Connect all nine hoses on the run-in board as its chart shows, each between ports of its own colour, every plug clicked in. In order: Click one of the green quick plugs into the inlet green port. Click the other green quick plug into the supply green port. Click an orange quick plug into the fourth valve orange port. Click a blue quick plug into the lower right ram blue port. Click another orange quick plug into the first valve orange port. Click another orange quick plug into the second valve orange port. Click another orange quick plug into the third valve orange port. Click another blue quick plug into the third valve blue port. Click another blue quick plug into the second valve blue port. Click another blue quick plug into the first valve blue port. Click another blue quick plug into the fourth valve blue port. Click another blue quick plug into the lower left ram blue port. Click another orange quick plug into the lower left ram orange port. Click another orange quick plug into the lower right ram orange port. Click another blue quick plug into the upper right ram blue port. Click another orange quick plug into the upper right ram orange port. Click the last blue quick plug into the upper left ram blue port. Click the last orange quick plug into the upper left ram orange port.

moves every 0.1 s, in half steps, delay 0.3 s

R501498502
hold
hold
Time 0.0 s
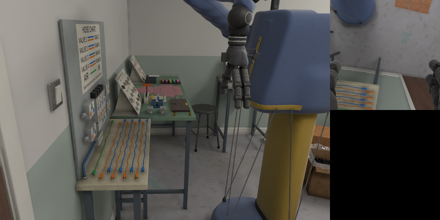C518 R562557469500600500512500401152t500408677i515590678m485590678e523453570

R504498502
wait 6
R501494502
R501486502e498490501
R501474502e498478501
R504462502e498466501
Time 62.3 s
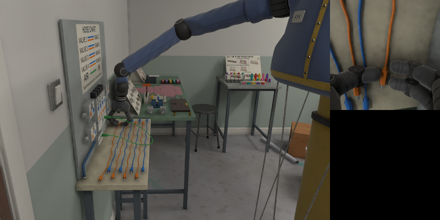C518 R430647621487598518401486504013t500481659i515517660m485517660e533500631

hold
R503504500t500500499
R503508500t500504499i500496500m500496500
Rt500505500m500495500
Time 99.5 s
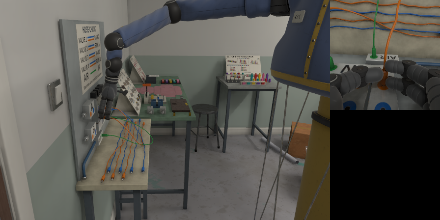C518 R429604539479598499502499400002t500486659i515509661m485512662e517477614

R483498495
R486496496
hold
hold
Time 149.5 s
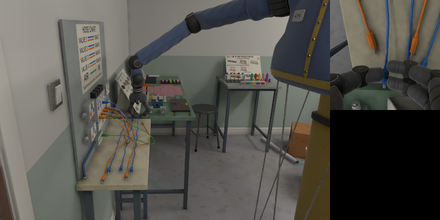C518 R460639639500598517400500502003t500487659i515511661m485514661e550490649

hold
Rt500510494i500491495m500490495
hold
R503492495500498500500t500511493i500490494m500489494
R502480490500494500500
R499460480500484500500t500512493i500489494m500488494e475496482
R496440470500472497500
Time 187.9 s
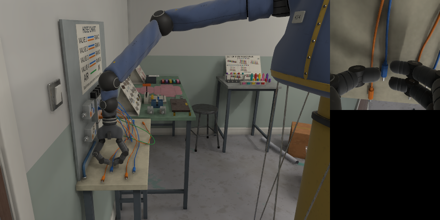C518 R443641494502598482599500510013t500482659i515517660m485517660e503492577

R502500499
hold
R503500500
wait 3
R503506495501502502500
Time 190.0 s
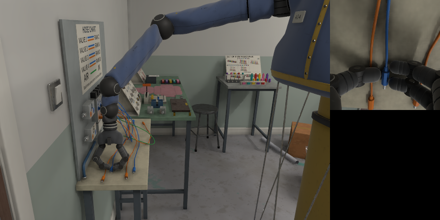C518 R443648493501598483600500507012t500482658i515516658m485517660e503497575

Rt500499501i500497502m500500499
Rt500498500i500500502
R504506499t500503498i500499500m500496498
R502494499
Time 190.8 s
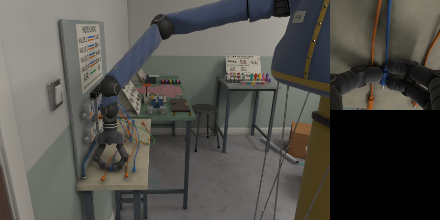C518 R443647493501599483600500507005t500485658i515512659m485513660e503496575

R503468500t500505498i500497499
R502480499t500505497i500497498
R503494497t500506497i500496498m500494497
hold
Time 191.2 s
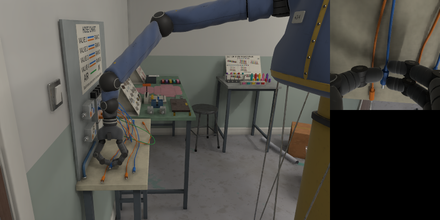C518 R443641493501598482600501507005t500485659i515513660m485513660e503493578

hold
R503496500500504500500t500507496i500495498m500492496
R503494503500510500500
R502490509500518500500t500508495
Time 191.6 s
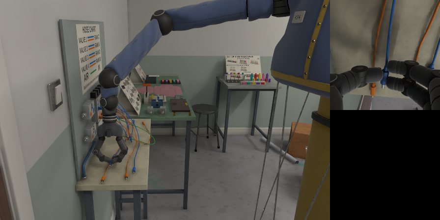C518 R443639493501598483600500507004t500486659i515512659m485513661e503491578

R501486514502526499500e504512505
R502482519502534499500t500509495i500494497m500491496e506510513
R501478517500538500500
R501478520501540502500t500510494i500493496m500490494
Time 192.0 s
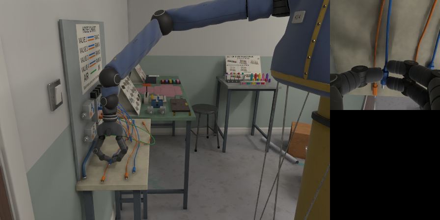C518 R443638494500598482600500500004t500486659i515511659m485513661e504491580

R499478521501540502500t500511494m500489494
R501480520500540500500t500511493i500492496
R499478518502540499500t500512493m500488494
R499478518502540499500i500492495
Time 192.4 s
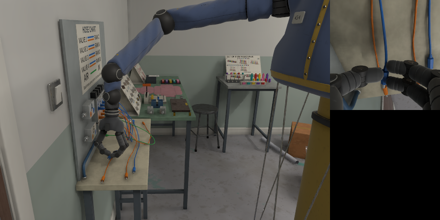C518 R442633498495598483597500474003t500486659i515511660m485513661e506491587

R501478517500538500500t500513492i500491495m500487493
R501478520500538500500e506510511
R499478521500540500500e505506509
R501478517500540500500t500514491i500490494m500486492
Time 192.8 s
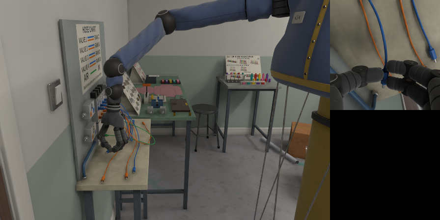C518 R441629503491599486585500447003t500486659i515511660m485513661e508491593

R502478519502540499500
R501476520502540499500
R501478517502540499500t500516490i500489493m500485491
R501478517501540502500
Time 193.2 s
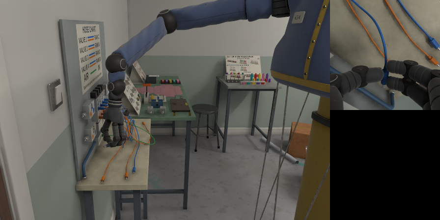C518 R441624507487598488566500425003t500486659i515511660m485513661e510490598

R499478518501540502500
R498478520502538499500t500517489i500487493m500483491
R497478518502538499500
R490482513500532500500e496508488
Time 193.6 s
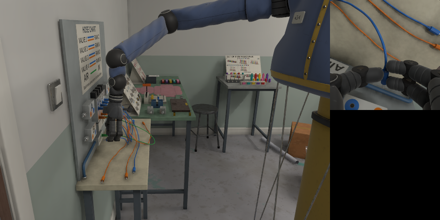C518 R440619513484598493538500408003t500486659i515511660m485513661e512490601

R485486510500526500500t500519488i500486492m500482490e494502487
R481490505502518499500t500517488i500487492m500483490e492506481
R481494502503510500500t500514491i500490494m500486492
R484498500
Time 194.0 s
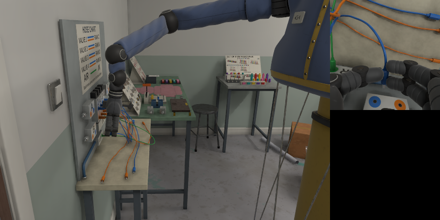C518 R439615516483599497516500401003t500486659i515511660m485513662e512490602

R490498498
R497500497
hold
hold
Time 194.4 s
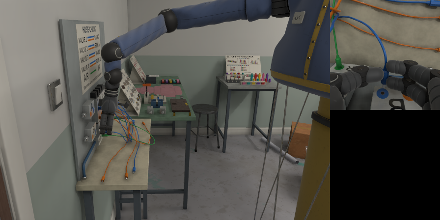C518 R434614517483599499507500400003t500487660i515511660m485513662e510489600

hold
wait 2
R505498496
hold
hold
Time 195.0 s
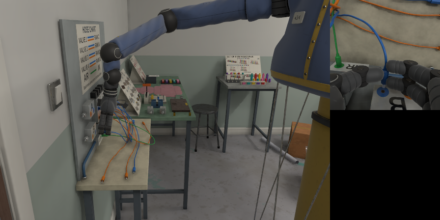C518 R433614517483599499507501400003t500487660i515511660m485513662e510489599

hold
R500498497498502501500
R496498498498504501500
R494500499498504501500
R493500498500504503500
R493500498
R492498496
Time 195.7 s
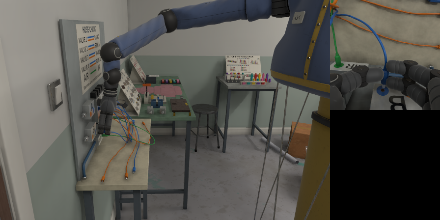C518 R433614517482598499506500400003t500487660i515511660m485513662e510489599

R493498498
R493498498
Rt500516490i500488493m500484491
Rt500517488i500487492m500483490
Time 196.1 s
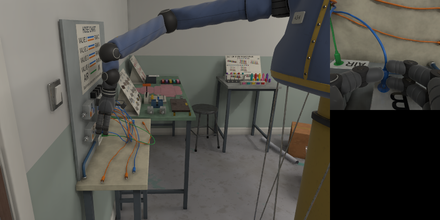C518 R430614517481598499504500400003t500487660i515511661m485513662e510489598

Rt500519487i500486491m500481489
hold
hold
R497498497
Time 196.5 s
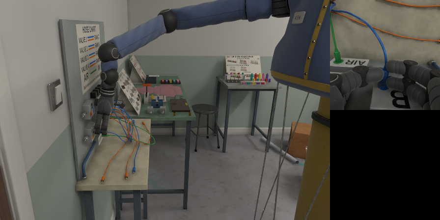C518 R429614517481598499505500400003t500487660i515511661m485513662e510489598

R493498498
R489498499
R486496498
R482496497
R482496497
R488496497
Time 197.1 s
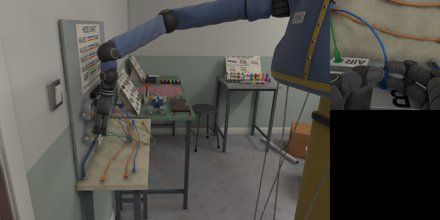C518 R429614517481598499505500400003t500487660i515511660m485513662e510489597

hold
hold
R496496498
R503496497m500482489
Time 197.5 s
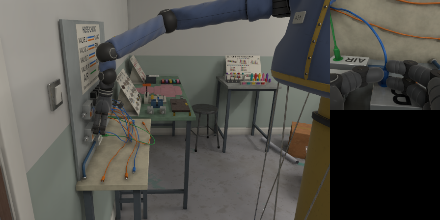C518 R428614517481598499505500400003t500487660i515511660m485513662e509490596

R504496499t500513491i500490494m500487492
Rt500503496i500499497m500496496
R503496497t500496499i500505499m500503498
Rt500495499i500507499m500504498
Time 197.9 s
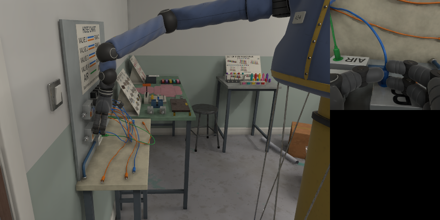C518 R428614517481598499505500400003t500487660i515511660m485513662e509490597

Rt500494500i500507501m500505499
Rt500497500i500503501
Rm500503500
R504498499m500501500
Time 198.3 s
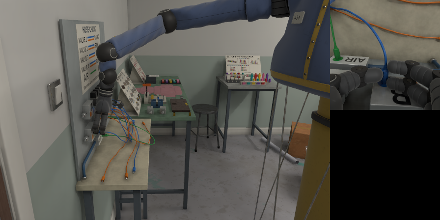C518 R428614517481598499505500400010t500483658i515516659m485515660e509489597

R509488498
R512478498m500499500
R513480494500496500500
R517488489500492500500
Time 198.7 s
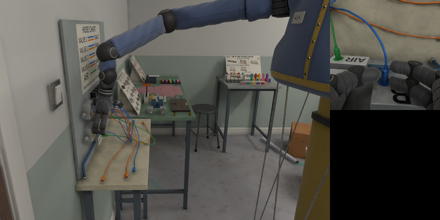C518 R428613517481598499504500400014t500481658i515517660m485518660e509489597

R519492479502484499500
R522490470502476499500e490500478
R525492454503468500500e487500472
R526496446503464500500e487502472
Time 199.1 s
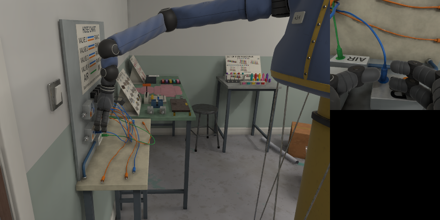C518 R430610517481598498507500400014t500481658i515517660m485517660e510488599

R526508446504462499500
R523516446503460500500
R520528448503460500500
R518538452504460502500
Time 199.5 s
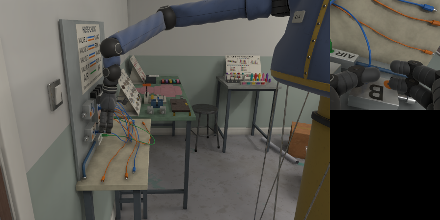C518 R435609507482598496532502405014t500481658i515517660m485517660e508485594

R518546455504460502500
R516550456501460502500
R513550459501462502500
R512548457503462503500e492528458
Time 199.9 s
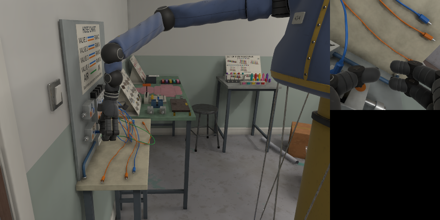C518 R438616497483598494558505419014t500481658i515517660m485517660e505488587

R511550456503460503500e492526455
R506550457501460504500e491532451
R503550459501460504500
R499546460501462504500
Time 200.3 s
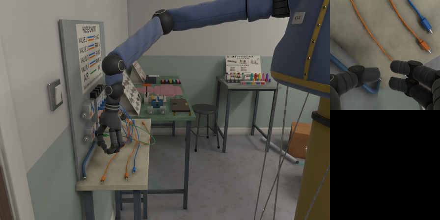C518 R440625489484598491576507436014t500481658i515517660m485517660e504491581

R494540464501466502500
R493534469501472502500
R495524478500480503500
R499516486500488503500
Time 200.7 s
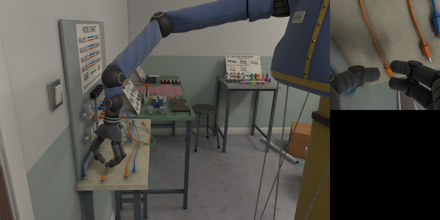C518 R440637479485598487593510463014t500481658i515517660m485517660e502495570

hold
R505502496
R504500499500500500500
hold
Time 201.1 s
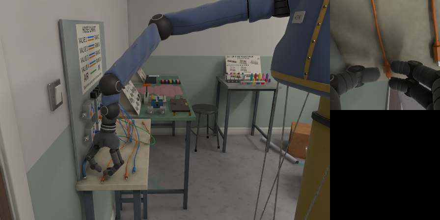C518 R438641476486598486596511476014t500481658i515517660m485517660e501497566

R503500497
R503504495
R505508493
R505512493500502500500
R503514495
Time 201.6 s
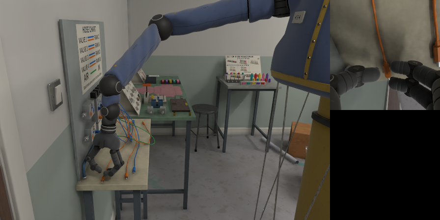C518 R438642475486598486597511476014t500481658i515517660m485517660e501498566

R502516496
R503516497
R504514499
R503512500
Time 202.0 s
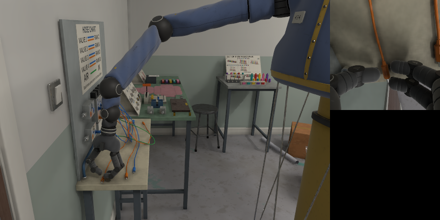C518 R439644474486598486596510475014t500481658i515517660m485517660e501499564

R503508500
hold
hold
Rt500504500i500497501m500496500
